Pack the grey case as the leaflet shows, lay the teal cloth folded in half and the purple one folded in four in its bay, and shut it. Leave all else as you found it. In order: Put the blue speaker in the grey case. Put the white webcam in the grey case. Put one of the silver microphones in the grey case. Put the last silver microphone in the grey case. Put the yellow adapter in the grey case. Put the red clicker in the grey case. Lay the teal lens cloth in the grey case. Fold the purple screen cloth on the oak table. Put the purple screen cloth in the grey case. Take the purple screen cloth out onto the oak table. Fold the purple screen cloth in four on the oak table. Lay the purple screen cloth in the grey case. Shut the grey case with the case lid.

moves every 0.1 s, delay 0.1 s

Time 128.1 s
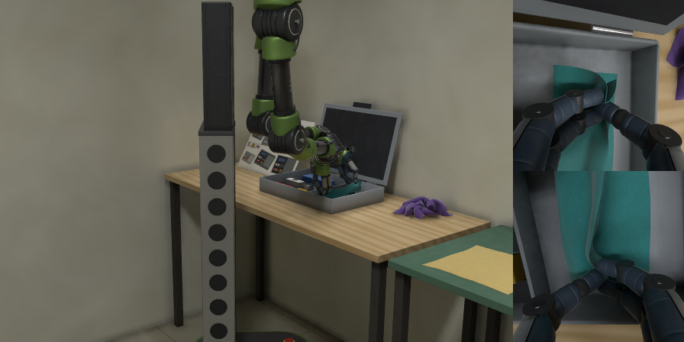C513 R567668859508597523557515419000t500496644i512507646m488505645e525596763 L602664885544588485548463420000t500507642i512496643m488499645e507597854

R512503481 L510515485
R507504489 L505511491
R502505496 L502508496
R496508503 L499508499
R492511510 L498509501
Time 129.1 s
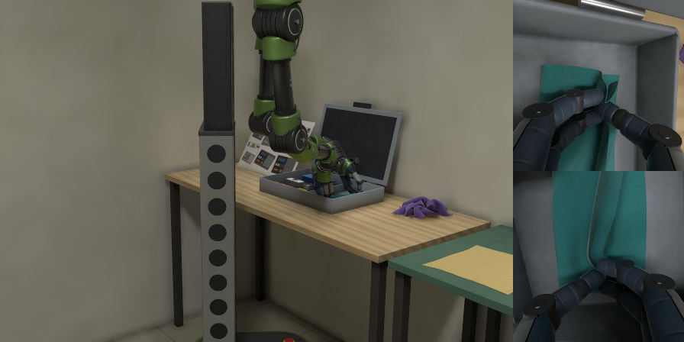C513 R566674861508597523557514419000t500496644i512507646m488505645e526596765 L604674883545588485547462421000t500506642i512496643m488499645e509597856

hold
hold
hold
hold
R495493503 L493487507
R491487508 L487473515
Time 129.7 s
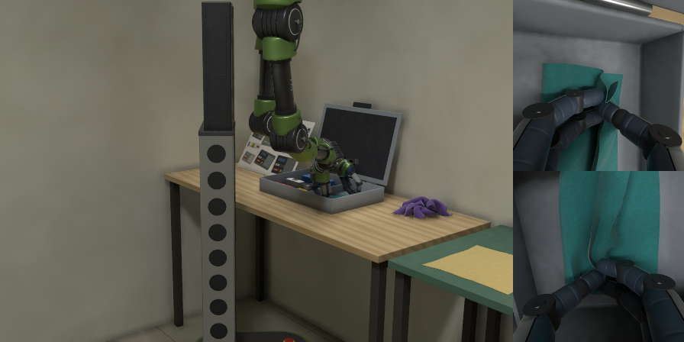C513 R565675862508597523557515419000t500496644i512507646m488505645e526596766 L604674884545588485547462421000t500507642i512496643m488499645e509597856

R487480513 L479460524
R485478516 L475455529
R485477519 L473456531
R485480519 L473463530
R487486518 L477475527
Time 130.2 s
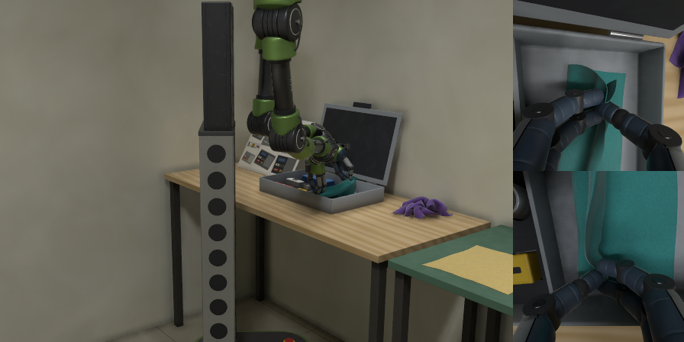C513 R559666869508597523557514419000t500496644i512507646m488505645e526595768 L594657895545588485547462421000t500506642i512496643m488499645e508596852

R487493515 L480489523
R489501512 L486505517
R491508507 L492517511
R496510500 L498524503
R501508494 L504524496
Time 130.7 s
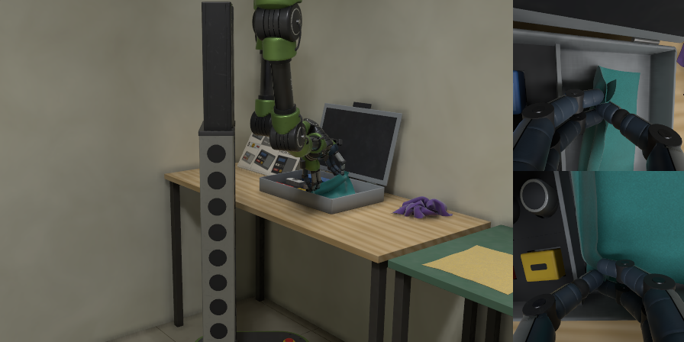C513 R556667874508597523557514419000t500496644i512507646m488505645e526595771 L589659902545588484547462421000t500506642i512496643m488499645e511597854

R508505487 L511519486
R513502480 L516512478
R517500475 L520507472
R519500472 L521505469
R520500472 L521507470
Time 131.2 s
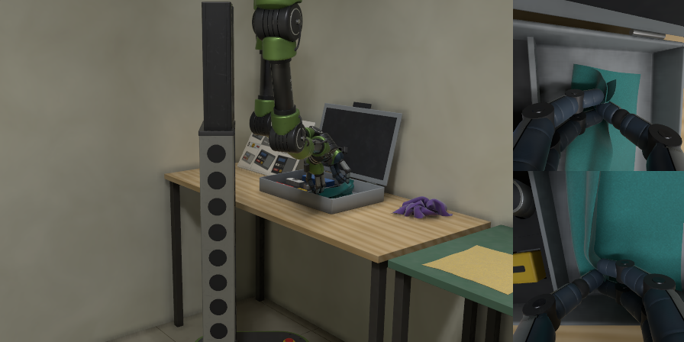C513 R561668867508597523557515419000t500496644i512507646m488505645e525596766 L596665894544588485548462420000t500507642i512496643m488499645e509597854

R519501473 L520509472
R517500477 L517510476
R514501480 L513509481
R509503487 L508508488
R504504494 L504506493
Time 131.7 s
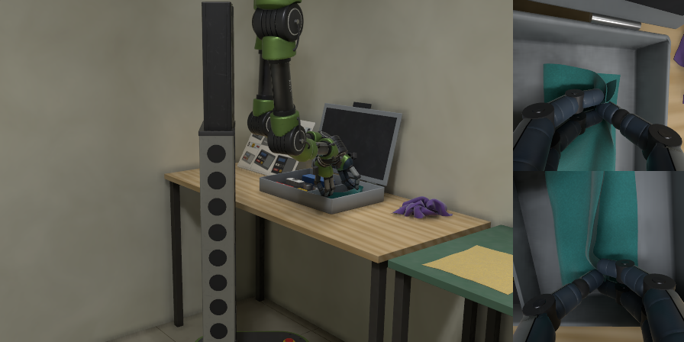C513 R568669857508597523557515419000t500496644i512507646m488505645e525596762 L603669885544588485548462421000t500506642i512496643m488499645e508597855

R498508502 L501508497
R494510507 L499510499
R491512510 L498511501
R489512511 L497510501
R490510510 L497507501
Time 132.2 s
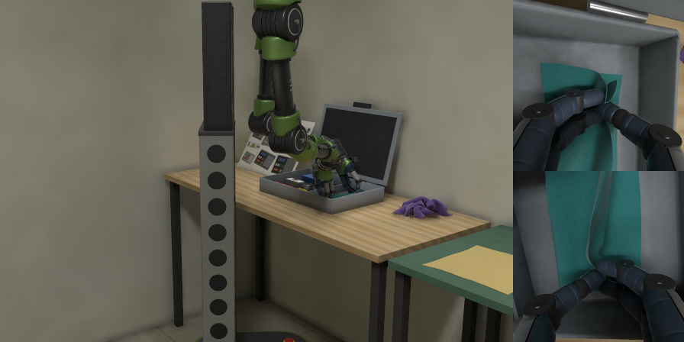C513 R566673860508597523557514419000t500496644i512507646m488505645e526596764 L603673885545588485547462421000t500506642i512496643m488499645e509597856

R492507509 L498505500
hold
hold
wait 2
R499499499t500522487i500481491m500485492 Lt500483491i500511495m500515492
R499498499t500508494i500493496m500496497 Lt500495497i500501499m500502497
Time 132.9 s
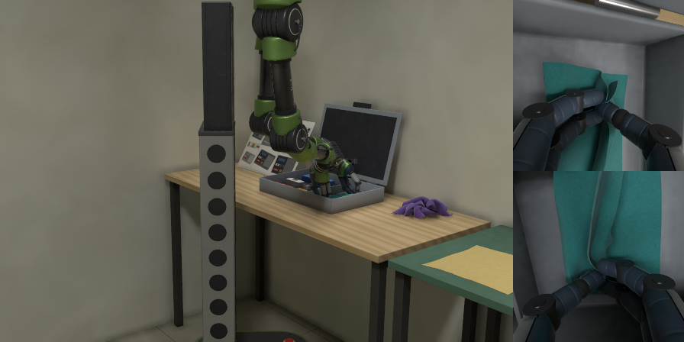C513 R564675862508597523557515419000t500496644i512507646m488505645e526596766 L603675885545588485548462421000t500507642i512496643m488499645e509597856

Rt500487500i500510500m500512501 Lt500512502i500485502m500485501
R500498497t500482501i500518500m500517501 Lt500520503i500478503m500482501
R502499495t500475502i500521501m500521502 Lt500522504i500478503m500476502
R505499492t500484502i500513501m500514501 Lt500513502i500488501m500484501
R508499489t500493501i500505501m500506501 Lt500504501
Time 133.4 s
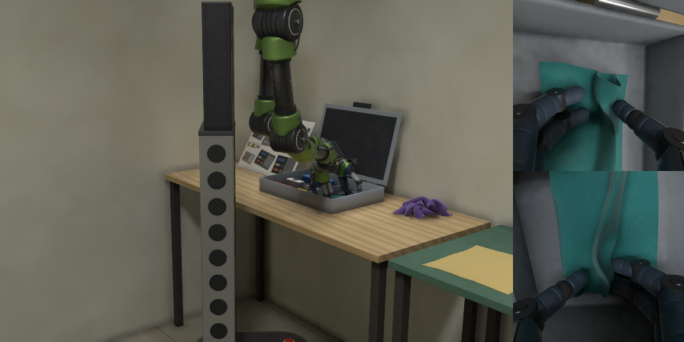C513 R565675861508597523557515419034t500474645i512526646m488525646e526596765 L603674885545588485547462421032t500527645i512475646m488480645e509597856

R510499486 Lm500491502
R511499483 L498500499m500491502
R512496483 Lm500490503
R509487487 L499499499m500489503
R505476492500501500500 L500499498
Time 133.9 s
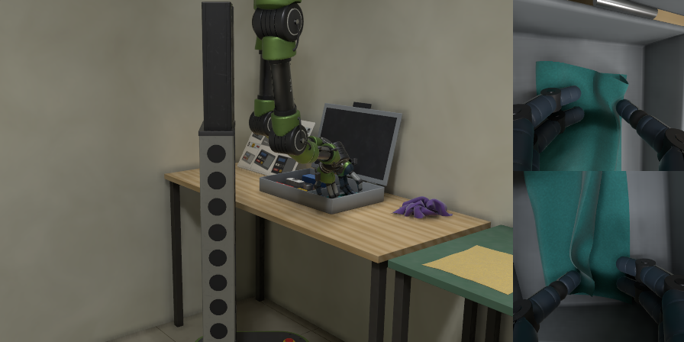C513 R570673855508597523557515419036t500473646i512526647m488526647e526596762 L603674885545588485547462421034t500527646i512474646m488478646e509597856

R505464495499503501500 L502499495m500488502
R508457496499507501500 L503499493
R516456493498514502500 L506499490m500489502
R525461488497521504500 L509500487
R540469483496532506500 L511500484m500494502
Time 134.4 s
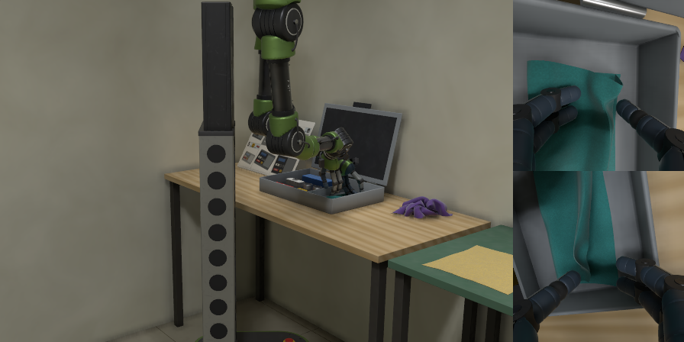C513 R575658853509598520545514412036t500473646i512526647m488526647e524597759 L605673882544588485548463420038t500527646i512474646m488469647e508597856

R552477478495542508500 L512498483m500497502
R563484474494550509500 L509489487m500500501
R567488472494555509500 L505476492m500502501
R567490472493555509500 L500460496500501499500m500505500
R563491474494552508500 L494451495502503500500m500506499
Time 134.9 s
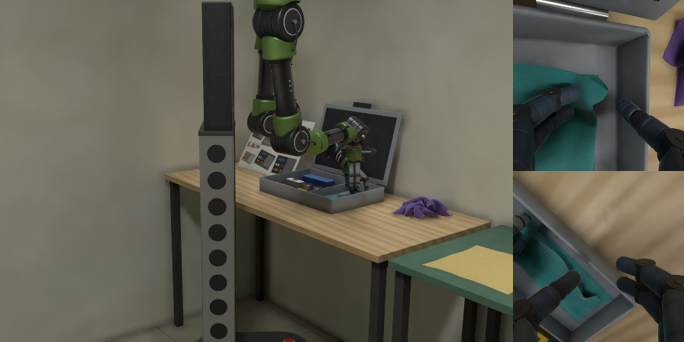C513 R600651842505600507478508403036t500473646i512526647m488526647e529596762 L608667878544588485547463420039t500527646i512474646m488468648e506597855

R551493478495543506500 L481454486505509504500m500506499
R538495483496532504500 L470463475510516508500m500504499
R522497489497519502500 L460475461513523512500m500502499
L456484450515528514500
L455489443515531515500
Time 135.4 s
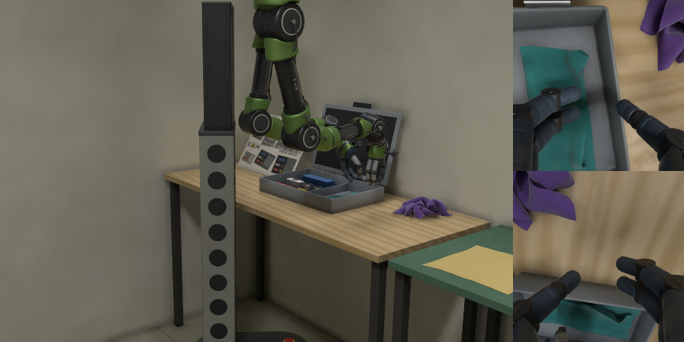C513 R615649835500600501439500421036t500473646i512526647m488526647e537594767 L597653867531594489531479407036t500527646i512474646m488474647e496595852

L455492443514532516500
L449493454512532516500
L444494467510530516500
L447495480507525514500
L456496489505519511500
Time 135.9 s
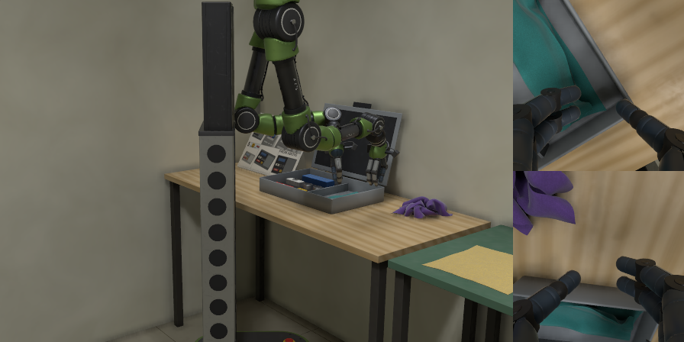C513 R615649835500600500438500421036t500473646i512526647m488526647e537594767 L575650849507600498491499400036t500527646i512474646m488474647e487593858

L472498495502512507500
L486499498501506504500
hold
hold
R500499500
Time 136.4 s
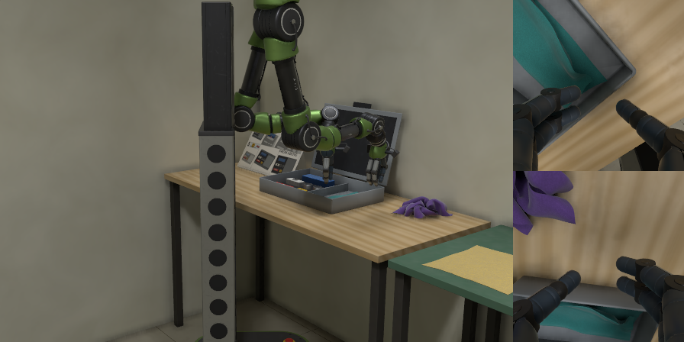C513 R615649835500600500438500421036t500473646i512526647m488526647e537594767 L569649848500600500481500402036t500527646i512474646m488474647e485592859

hold
B504498500
B515494500
B528489500
B534487500
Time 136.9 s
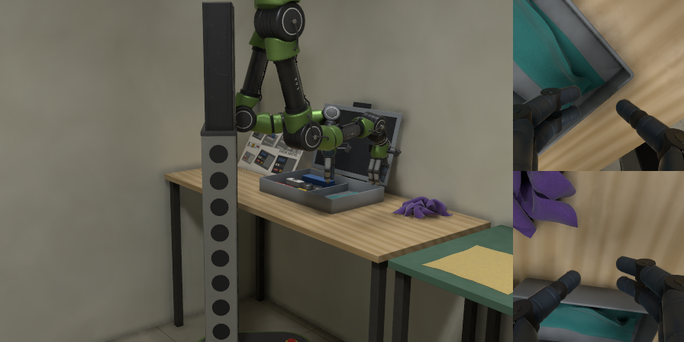C513 R619648834501600500438500421036t500473646i512526647m488526647e543594765 L573649847501600499481500402036t500527646i512474646m488474647e492592857

B530488500
B518493500
hold
hold
hold
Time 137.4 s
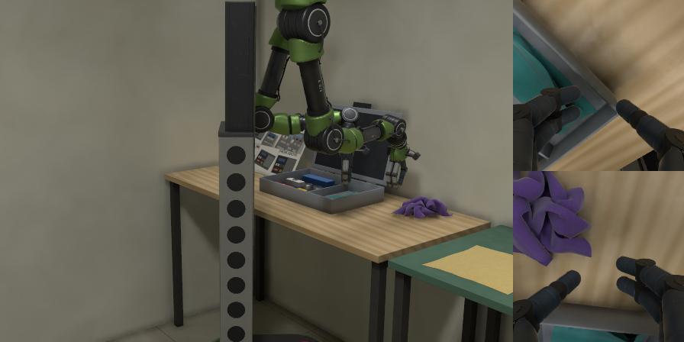C513 R630649830500600500438500421036t500473646i512526647m488526647e551594761 L584649842500600500481500402036t500527646i512474646m488474647e499592853

hold
hold
hold
hold
hold
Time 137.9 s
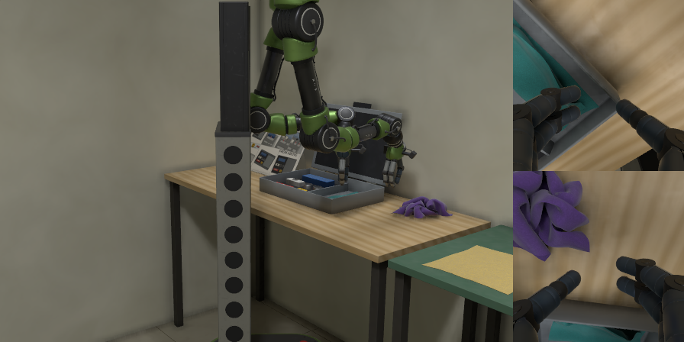C513 R630649830500600500438500421036t500473646i512526647m488526647e551594762 L584650843500600500481500402036t500527646i512474646m488474647e500592853

hold
hold
hold
hold
R502501500
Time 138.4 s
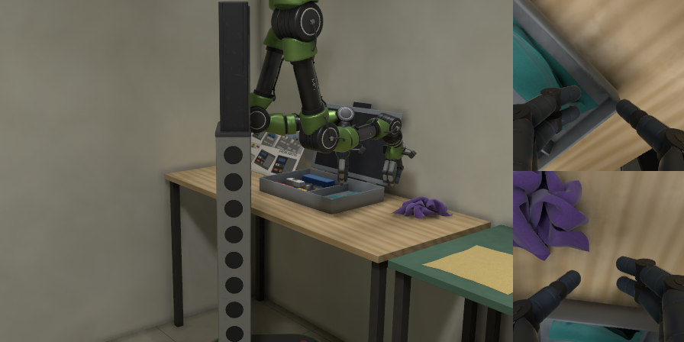C513 R629649830500600500438500421036t500473646i512526647m488526647e551594762 L583649843500600500481500402036t500527646i512474646m488474647e500592853

R506506504
R511513510
R518524516
R523532520
R521535518
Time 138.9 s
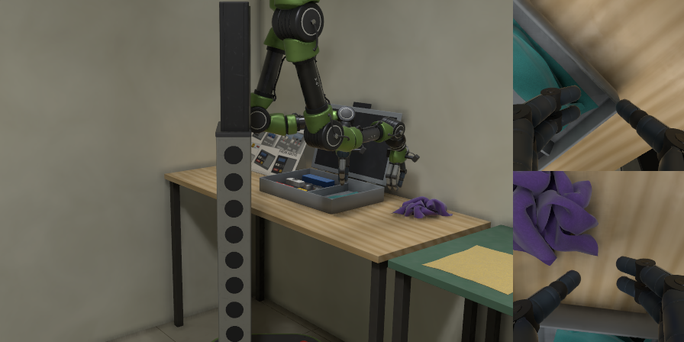C513 R635656835500600500438500421036t500473646i512526647m488526647e557591767 L583649843500600500481500402036t500527646i512474646m488474647e500592853

R517533514
R511531509
R508529506
R505530504
R503530503
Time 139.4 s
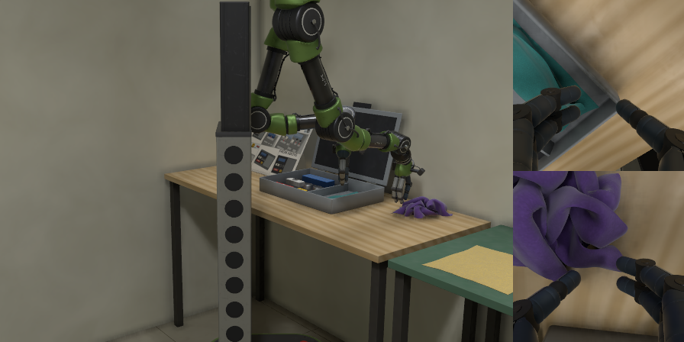C513 R640669839500600500438500421036t500473646i512526647m488526647e566586774 L583649843500600500481500402036t500527646i512474646m488474647e500592853

R502530501
R500526500
R500517499
hold
hold
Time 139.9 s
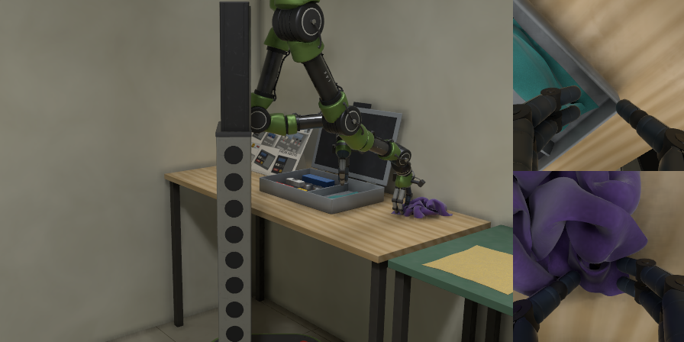C513 R641678840500600500438500421036t500473646i512526647m488526647e571582778 L583649843500600500481500402036t500527646i512474646m488474647e500592853

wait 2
Rm500501500
hold
Rt500505500i500496500m500495500
Rt500506500i500495500
Rm500495500
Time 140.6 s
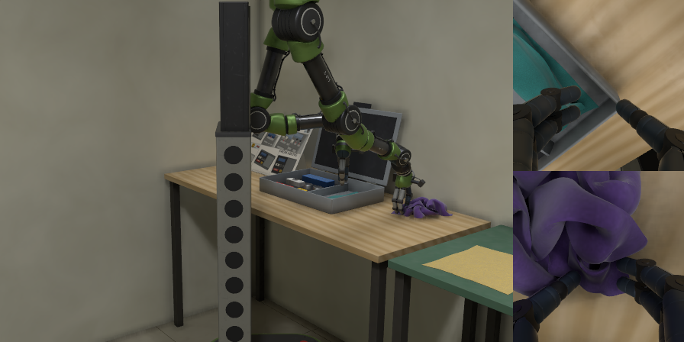C513 R641678840500600500438500421033t500475646i512525646m488524647e571582778 L583650843500600500481500402036t500527646i512474646m488474647e500592853

Rt500506500i500496500m500495500
Rt500506500i500496500m500495500
Rt500506500i500496500m500495500
Rt500506500i500496501m500495500
Rt500505500i500496501m500495500
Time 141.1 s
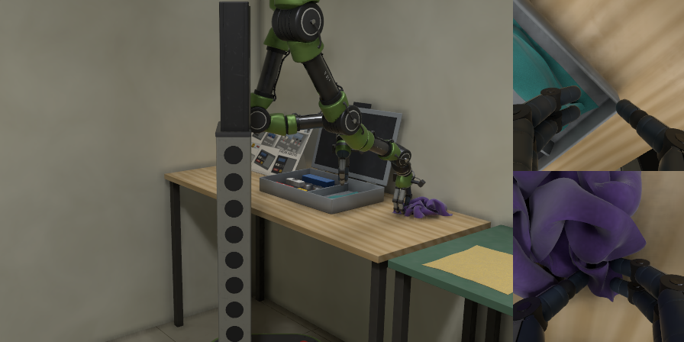C513 R642678840500600500438500421018t500483646i512520646m488517646e571582778 L583650843500600500481500402036t500527646i512474646m488474647e500592853

Rt500505500i500496500m500495500
Rt500505500i500496500m500495500
Rt500505500i500496500m500495500
Rt500505500i500496500m500495500
Rt500506500i500496500m500495500
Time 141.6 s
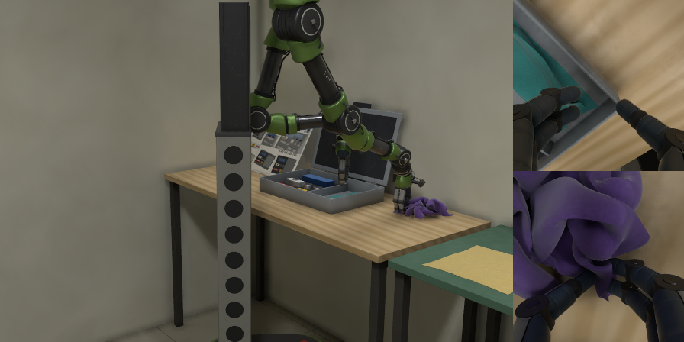C513 R642678840500600500438501421006t500490646i512515646m488511647e571582778 L583650843500600500481500402036t500527646i512474646m488474647e500592853

Rt500506500i500496501m500495500
R497503498t500501499i500496500m500494499
Rt500500499i500495500m500493499
Ri500494500m500498499
hold
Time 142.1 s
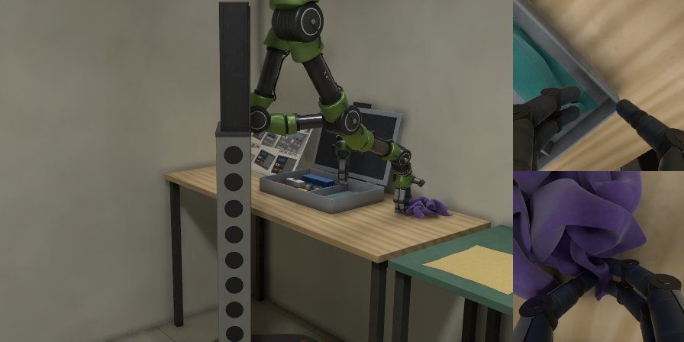C513 R641678840500600500438501421001t500491646i512511647m488507647e571582778 L583649843500600500481500402036t500527646i512474646m488474647e500592853

Ri500499500m500498499
Rt500512495i500493497m500490496
Rt500521489i500486493m500482492
Rt500527483i500480490m500477488
hold
Ri500482491
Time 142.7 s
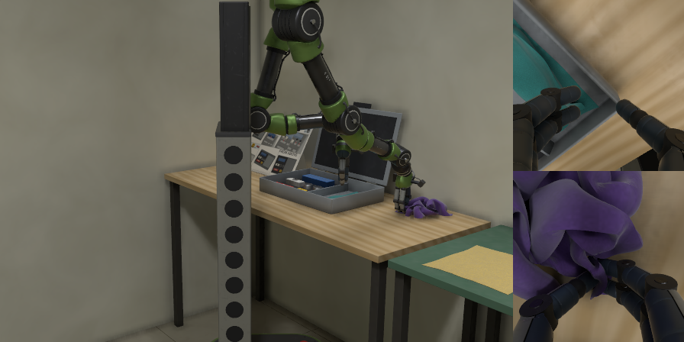C513 R642678840500600500438501421000t500493645i512507645m488506646e571582778 L583649843500600500481500402036t500527646i512474646m488474647e500592853

R497501498
R494491495t500525485 L500499499
R490480490 L503499499500501500500
R485473484 L510497497500504500500
R480473478 L517496495500507500500
R475481473 L527494493500510500500
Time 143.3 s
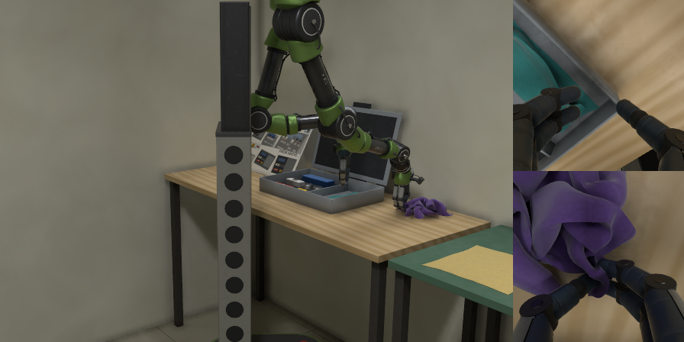C513 R638673837500600500438500421000t500494644i512507645m488506646e562588770 L585649843500600500478500402036t500527646i512474646m488474647e503593854

R473489470 L536493492500512499500
R472495468 L541492491500513498500
R471498467 L543492491500512496500
R471498467 L543491491500510494500
R470498467 L542491491499509492500
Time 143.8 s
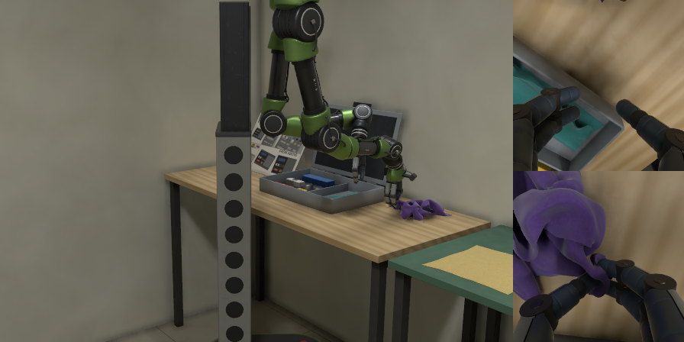C513 R628669825500600500438501421000t500494644i512507645m488506646e548595758 L600646840503600499463500407036t500527646i512474646m488474647e521597856

R470498467 L542491491499509491500
R470498467 L542491491500509491500
R471498468 L543491491500510492500
R472498469 L543492492500510492500
R474499471 L539493493500509493500
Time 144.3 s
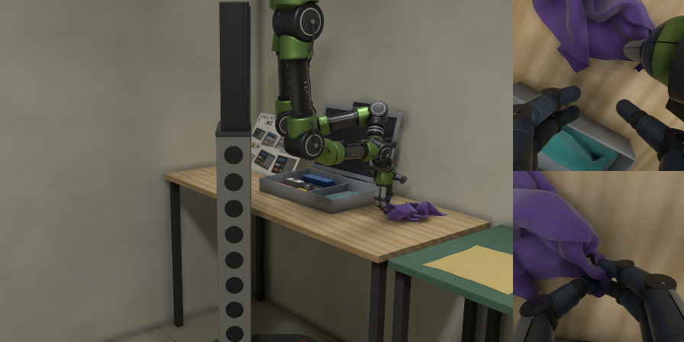C513 R616668811500600501438501421000t500494644i512507645m488506646e534597747 L619643836514599498451505413036t500527646i512474646m488474647e535597856

R478499475 L532493493501508494500
R485499484 L521495495
R491499492
L503499499500501499500
hold
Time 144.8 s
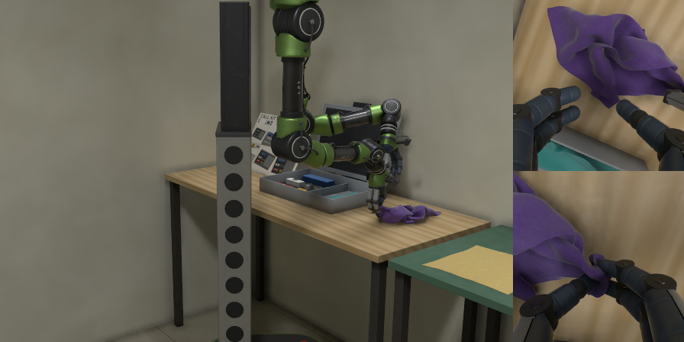C513 R609668803500600500438500421000t500494644i512507645m488506646e527597743 L630641834520598497444509418036t500527646i512474646m488474647e543596855

hold
hold
L499499500
L499499501
R500500500
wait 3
R499499500502499499500 L497503500502507495500t500504500i500496501m500496500
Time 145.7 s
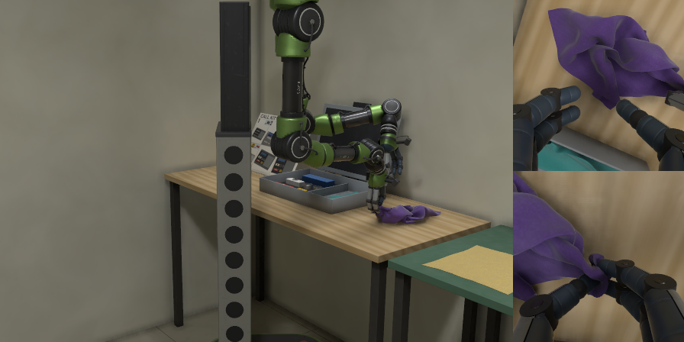C513 R609668803500600500438500421000t500494644i512507645m488506646e527597743 L630641834520598497444509418036t500527646i512474646m488474647e543596855

R499499500504498498500 L495507500504516490500t500506500i500494501m500494500
R499499499506496497500 L492512499508530484500i500495500
R498499499508494497500 L491515499512540482500
R499499499508494497500 L491515499513542483500
R499499499507495497500 L493513500513538487500
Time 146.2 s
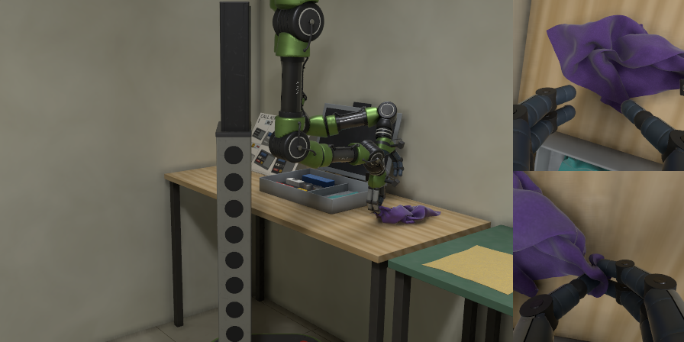C513 R609668804503600507442507419000t500494644i512507645m488506646e524597741 L628645834536593496423527442047t500533646i512469646m488468647e535597855

R500500499506496497500 L494510499513535490500
R500500499505497497500 L495509500513533492500
R499500499505497498500 L495509500514534494500
R499499499505497498500 L495509500514535496500
R499499499505496498500 L495509499515536497500
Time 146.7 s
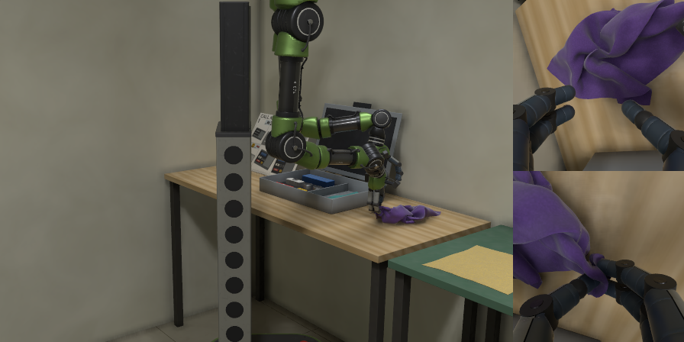C513 R609668803505599516447516416000t500494644i512507645m488506646e522597741 L626650834545589492411545493047t500533646i512468646m488468647e532597855

R499499499505496497500 L495510500515536498500
R499500499505496497500 L496510500514536500500
R499500499505497497500 L496509500514535503500
R499500500505497497500 L497508499515535505500
R499500499505497497500 L496509499515536507500
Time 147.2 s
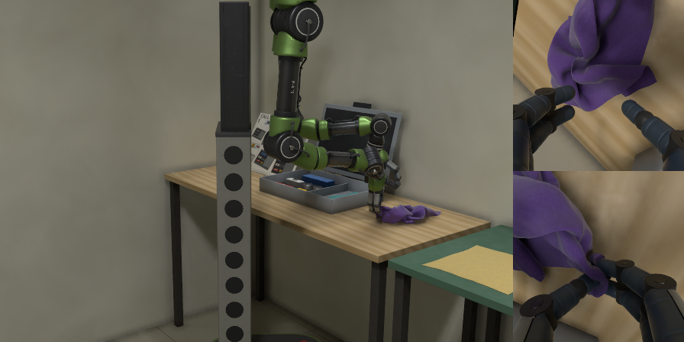C513 R609668803508597523453524415000t500494644i512507645m488506646e520597740 L625654834540591488421541546047t500533646i512468646m488468647e533597855

R499500499507495496500 L496512499517543512500
R499500499508494496500 L495516499519548518500
R499500499507495496500 L495520498519546523500
R499499499506496496500 L494525497516538524500
L493531497511527518500
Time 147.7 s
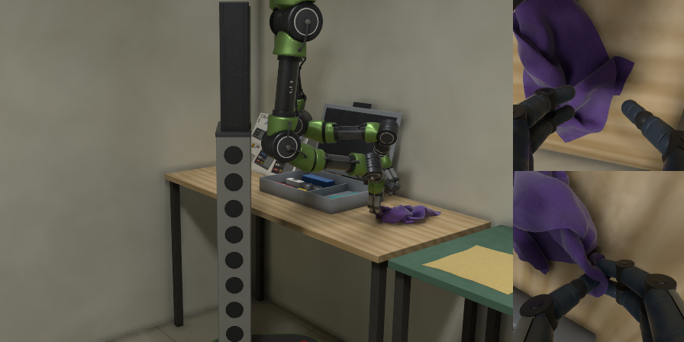C513 R609668803511594533460534415000t500494644i512507645m488506646e519596741 L623661834513599494460511591047t500533646i512468646m488468647e543596850

L493536497506518510500
R499500500501499499500 L494536498502510503500
L496532499500505500500
L497522500
hold
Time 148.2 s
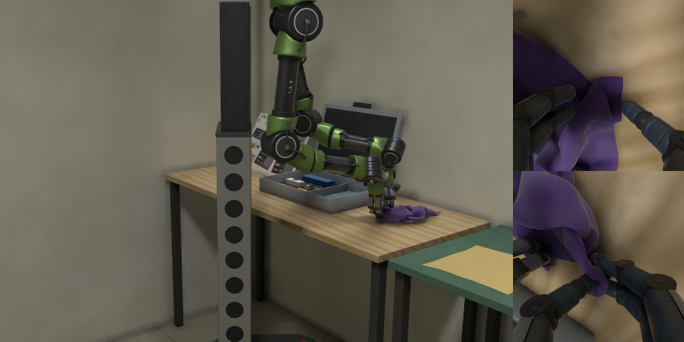C513 R609668803512593535462537415000t500494644i512507645m488506646e518596741 L621675833500600500480500598047t500533646i512468646m488468647e548595848

hold
L500500500500500500500
hold
hold
Lt500494500i500505500m500505500
